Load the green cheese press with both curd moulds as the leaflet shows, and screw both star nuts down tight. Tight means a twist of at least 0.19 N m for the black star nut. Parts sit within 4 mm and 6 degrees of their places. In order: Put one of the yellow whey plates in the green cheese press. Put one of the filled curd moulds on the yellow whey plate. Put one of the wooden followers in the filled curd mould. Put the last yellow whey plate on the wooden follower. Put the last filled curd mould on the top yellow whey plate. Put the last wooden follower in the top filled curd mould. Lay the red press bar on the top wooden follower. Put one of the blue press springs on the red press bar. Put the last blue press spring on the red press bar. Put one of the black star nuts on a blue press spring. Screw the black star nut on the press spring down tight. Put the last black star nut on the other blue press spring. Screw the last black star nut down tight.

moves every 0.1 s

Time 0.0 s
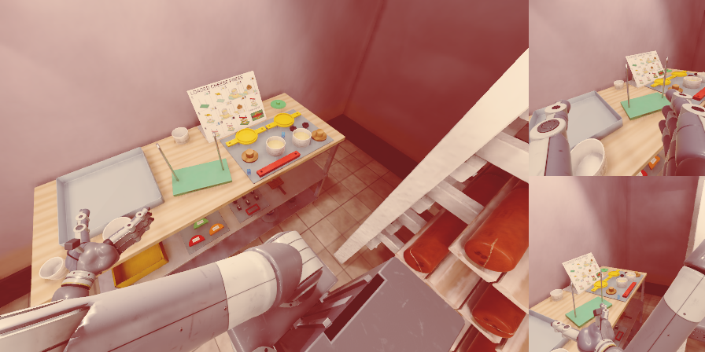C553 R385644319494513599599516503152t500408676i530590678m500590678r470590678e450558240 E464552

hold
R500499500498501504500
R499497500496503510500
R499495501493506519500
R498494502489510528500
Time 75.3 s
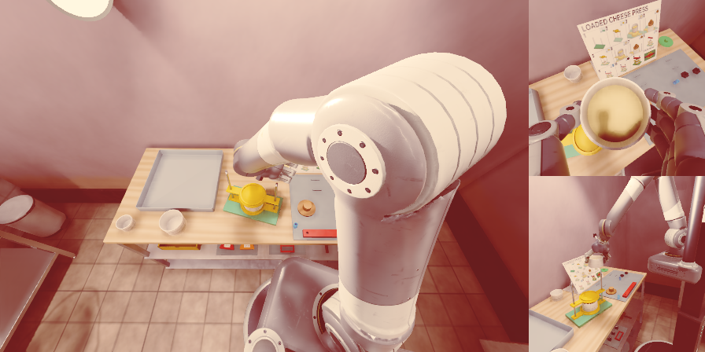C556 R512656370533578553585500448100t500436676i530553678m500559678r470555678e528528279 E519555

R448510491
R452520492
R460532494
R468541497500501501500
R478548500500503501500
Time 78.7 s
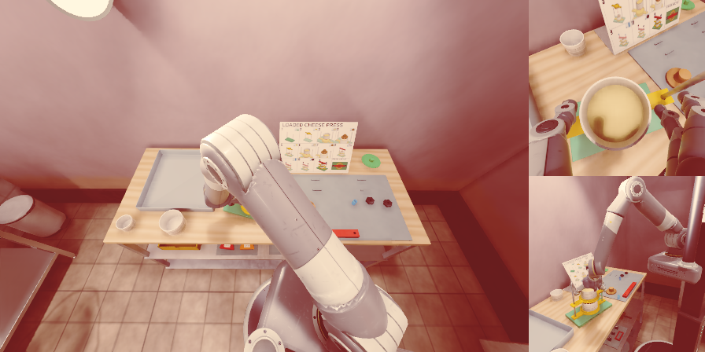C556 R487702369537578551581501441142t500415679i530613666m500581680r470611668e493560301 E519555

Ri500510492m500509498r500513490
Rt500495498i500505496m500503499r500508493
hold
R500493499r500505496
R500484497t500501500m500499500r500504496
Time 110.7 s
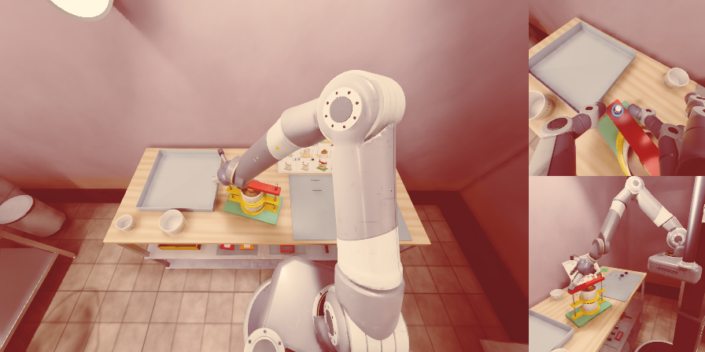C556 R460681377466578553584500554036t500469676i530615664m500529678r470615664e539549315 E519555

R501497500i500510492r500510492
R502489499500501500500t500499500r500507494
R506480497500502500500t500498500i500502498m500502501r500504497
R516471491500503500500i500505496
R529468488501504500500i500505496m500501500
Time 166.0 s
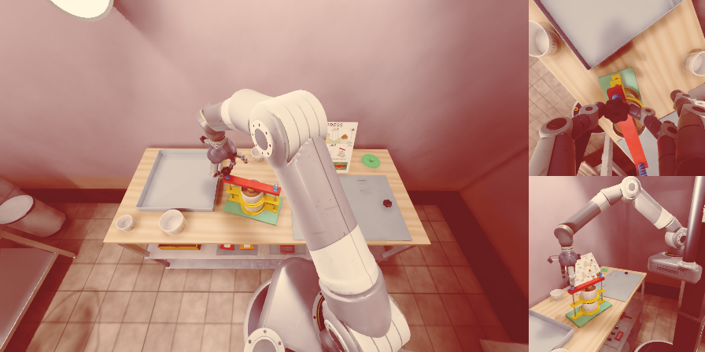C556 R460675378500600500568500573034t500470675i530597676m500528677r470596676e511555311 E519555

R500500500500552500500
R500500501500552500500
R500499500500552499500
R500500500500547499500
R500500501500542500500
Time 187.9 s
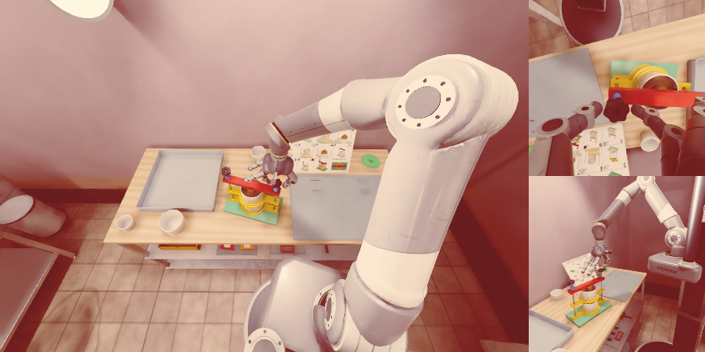C556 R515674362501600500404500527048t500463676i530624658m500535678r470625657e561539303 E519555

R500500500499448500500
R500500500500448500500
R500500500500450500500t500504500m500496500
R500500500500459500500t500511500m500489500
R500500500500470500500t500505499i500499500m500491498r500498502
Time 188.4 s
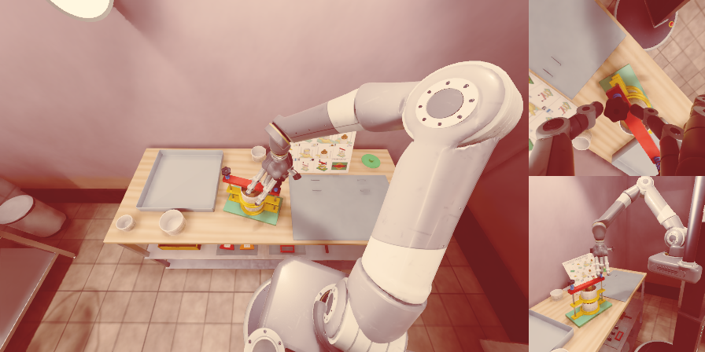C556 R515674362500600500427500431041t500466676i530624658m500531678r470625657e569543306 E519555

R500500500500482500500t500502500i500501499m500498500r500500501
R500500500500492500500t500505498i500501499m500490497r500499501
R500500500500499500500t500515496i500499500m500478493r500494505
R500500500500505500500t500523492i500495504m500466486r500492507
R501500500500515500500t500523492i500492506m500466486r500493506
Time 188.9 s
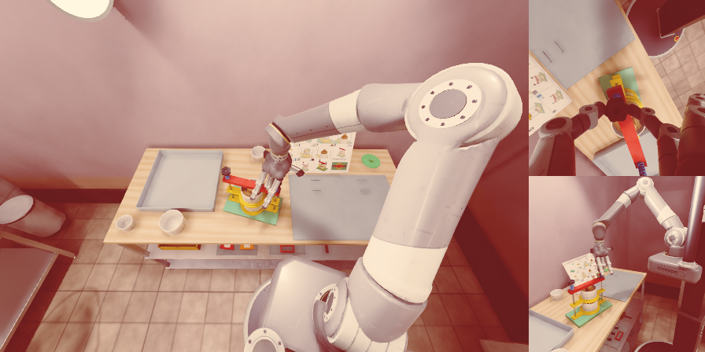C556 R515674362500600500438500421035t500469675i530617664m500527678r470616664e570544307 E519555

R500500500500523500500t500523492i500494504m500466486r500494504
R500499499500523500500i500496503r500494504
R500499499500519500500i500499500r500495503
R500500499500518500500i500501499r500493504
R500500499500518500500r500493504
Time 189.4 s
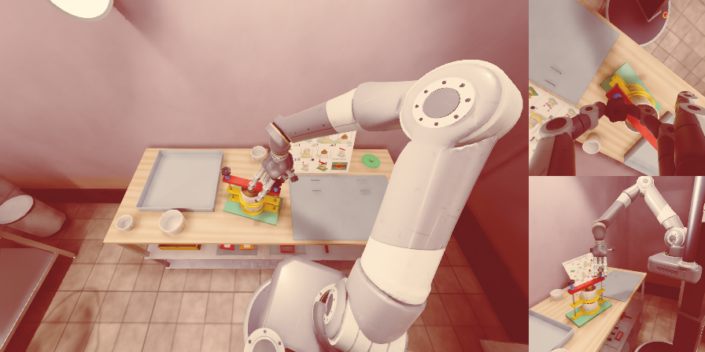C556 R515674362500600500413500451034t500470675i530605672m500527678r470608670e566542305 E519555

R500499499500517500500i500503498r500493504
R500499499500519500500r500493503
R500500499500532500500
R500500499500546500500r500495502
R500500499500552500500r500496502
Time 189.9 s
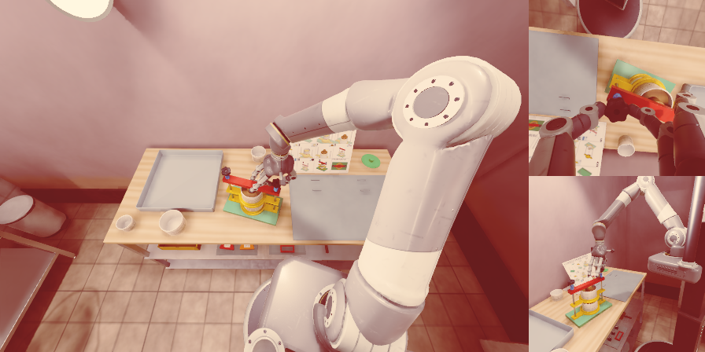C556 R515674362500600500400500504034t500470675i530605672m500527678r470598675e561540304 E519555

R500499499500552500500e487495496
R499500499500552500500
R499500499500552500500
R499499499500552500500
R499500499500553500500
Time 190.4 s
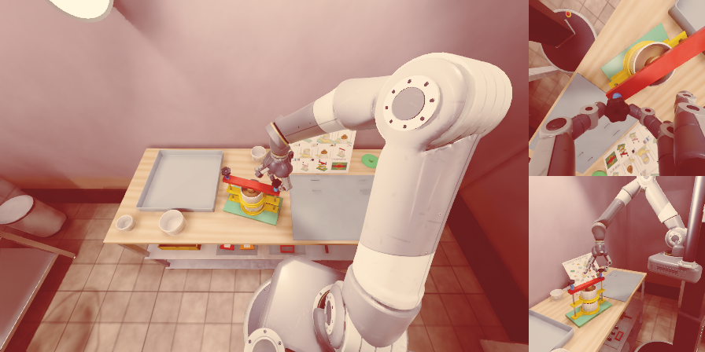C556 R515674362500600500450500587034t500470675i530605672m500527678r470595676e554537301 E519555

R499500499500552500500
R499500500500552500500
R498500500500552500500
R498500500500552500500
R498500500500552500500
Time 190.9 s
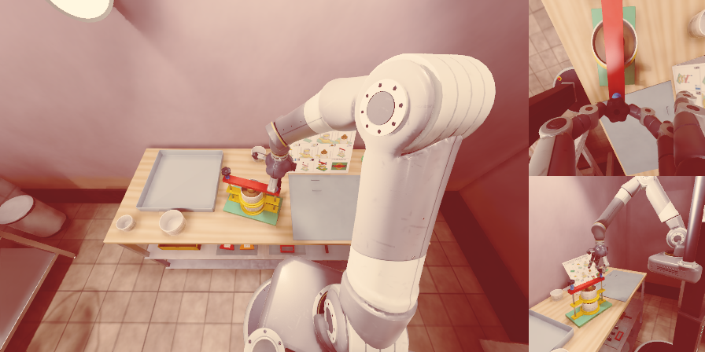C556 R515675362500600500547500588034t500470675i530605672m500527678r470595676e545536299 E519555

R498500500501552500500
R499500500501553500500e490499496
R499500501500552500500
R499500501500552500500
R499500501500552500500
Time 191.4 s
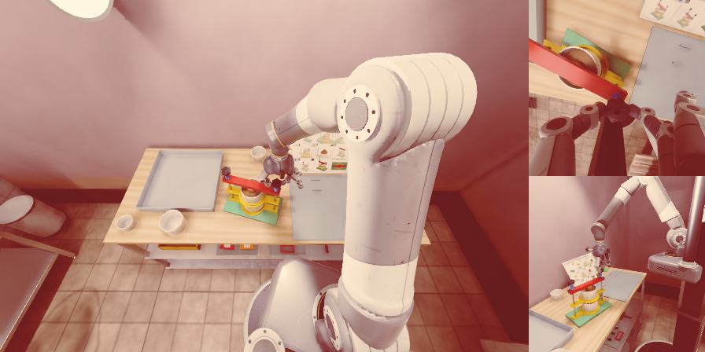C556 R515674362501600500600500508034t500470675i530605672m500527678r470595676e538535297 E519555

R499500501501552500500
R500500501501552500500
R500500501500552500500
R500500501500550500500
R500500501501542500500
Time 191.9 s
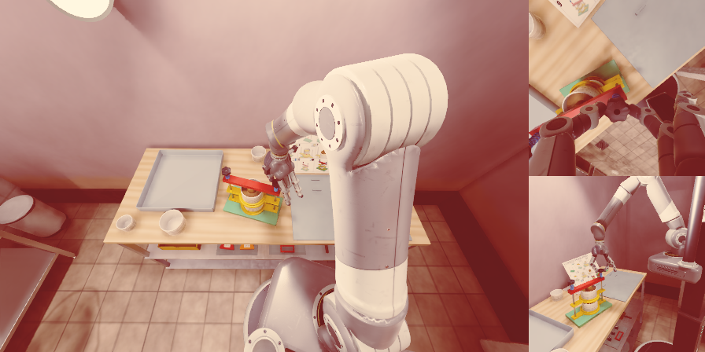C556 R515674362500600500561500421034t500470675i530605672m500528678r470595676e531535294 E519555

R500500501501531500500
R500500501500518500500
R500500501500508500500
R501500500500503500500
hold
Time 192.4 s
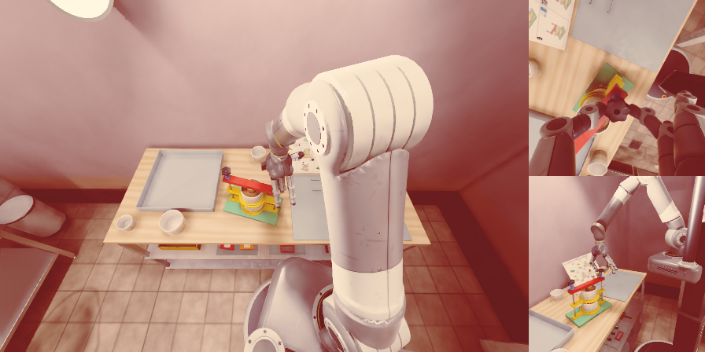C556 R515674362500600500532500405034t500470675i530605672m500527678r470595676e528535294 E519555

hold
R500500500501500500500t500511497i500501499m500482494
Rt500499500i500501500m500499500
R501500500500498500500t500498500i500501500m500501500
R501500500500494500500t500497500m500502500
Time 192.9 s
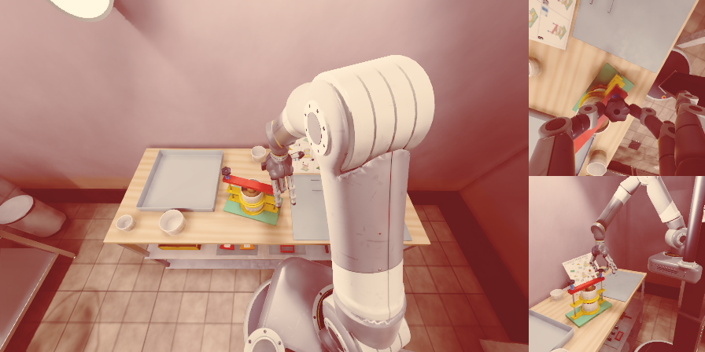C556 R515674362500600500534500406038t500468675i530605672m500530678r470595676e528535293 E519555

R500500501500485500500t500497500m500503500
R500500500500475500500t500496500i500505497m500505500r500508496
R501500500500462500500i500512491m500505500r500517491
R500500500500452500500i500509493m500503500r500520488
R500500500499448500500i500513490m500501500r500516489
